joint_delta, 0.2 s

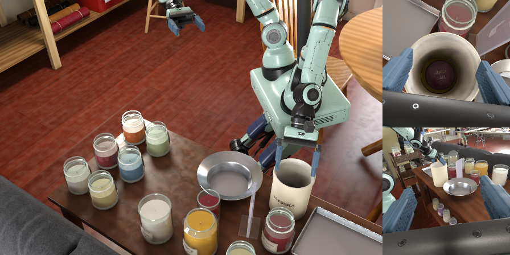R joints 20 15 18 97 57 92 57, 319 -67 350, -21 97 -7, 97 22 8, 94. L joints 55 -22 -5 138 115 -5 64, 115 539 180, 28 58 -77, 90 -44 -1, 94. Torso joints 273. Camera 546 1302 1090, -12 -74 -66, -98 18 -3

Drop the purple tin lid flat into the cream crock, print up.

R500499500501500500500500 L424482447491531460460500
